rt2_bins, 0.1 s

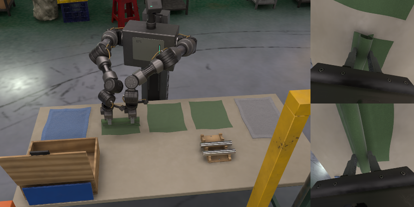R 612 -124 49, -18 -6 -98, 93 31 -19, 31. L 570 5 49, -18 -6 -98, 93 31 -19, 31. Base. Camera 1856 409 1259, -76 -16 -63, -21 98 1

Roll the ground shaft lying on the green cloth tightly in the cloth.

0 130 129 127 129 125 127 206 130 129 128 128 127 127 255 128 128 128
